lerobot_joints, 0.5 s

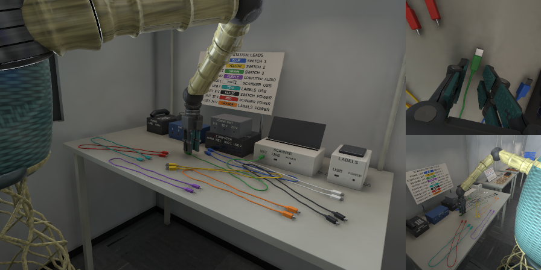R joints 106 22 46 99 -78 -51 -15, 735 -57 819, 0 1 -100, 99 -15 0, 28. Torso joints 683. Base. Camera -68 -806 1188, 73 62 -27, 66 -75 4
{"j1.pos": 106.3, "j2.pos": 21.9, "j3.pos": 46.0, "j4.pos": 98.7, "j5.pos": -77.7, "j6.pos": -51.0, "j7.pos": -15.1, "grip.pos": 25, "t1.pos": 682.8, "forward.pos": 0.0, "left.pos": 0.0, "turn_left.pos": 0.0}

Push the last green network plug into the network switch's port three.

{"j1.pos": 104.8, "j2.pos": 21.1, "j3.pos": 44.9, "j4.pos": 97.8, "j5.pos": -78.5, "j6.pos": -49.3, "j7.pos": -14.8, "grip.pos": 25, "t1.pos": 682.7, "forward.pos": -0.1, "left.pos": 0.0, "turn_left.pos": 0.0}
